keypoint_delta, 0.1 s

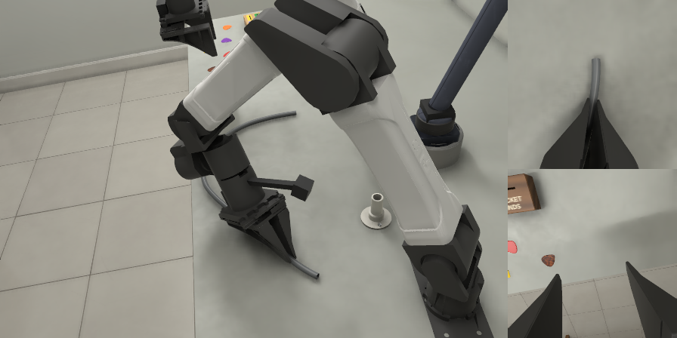R -152 450 924, 4 100 2, 9 1 -100, 75. L -23 556 414, 30 88 -37, -74 -3 -67, 8. Camera 570, -9 67 74, 99 13 0

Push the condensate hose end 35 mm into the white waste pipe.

L503499500504500505492500495
